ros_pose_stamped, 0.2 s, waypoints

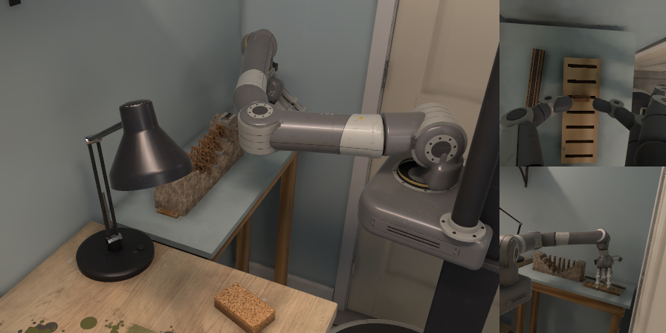R 616 -266 903, -1 -31 -95, -99 -10 4, 33, tips 0 -29 158, 30 122 159, 0 27 160, -30 125 156. Base. Camera -121 1131 1686, 43 -74 -52, -86 -51 3
pose: {position: {x: 0.6157, y: -0.2663, z: 0.9034}, orientation: {x: 0.735, y: -0.659, z: 0.103, w: 0.120}}
gripper: {position: 0.0327}
thumb: {thumb_x: 0.0000, thumb_y: -0.0294, thumb_z: 0.1582}
index: {index_x: 0.0303, index_y: 0.1224, index_z: 0.1591}
middle: {middle_x: 0.0000, middle_y: 0.0267, middle_z: 0.1601}
ring: {ring_x: -0.0303, ring_y: 0.1249, ring_z: 0.1565}
base: {forward: 0.0000, left: 0.0000, turn_left: 0.000}

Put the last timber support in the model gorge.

pose: {position: {x: 0.6160, y: -0.2663, z: 0.9016}, orientation: {x: 0.735, y: -0.659, z: 0.104, w: 0.119}}
gripper: {position: 0.0324}
thumb: {thumb_x: 0.0000, thumb_y: -0.0292, thumb_z: 0.1582}
index: {index_x: 0.0303, index_y: 0.1252, index_z: 0.1563}
middle: {middle_x: 0.0000, middle_y: 0.0268, middle_z: 0.1601}
ring: {ring_x: -0.0303, ring_y: 0.1247, ring_z: 0.1566}
base: {forward: -0.0002, left: 0.0000, turn_left: 0.000}
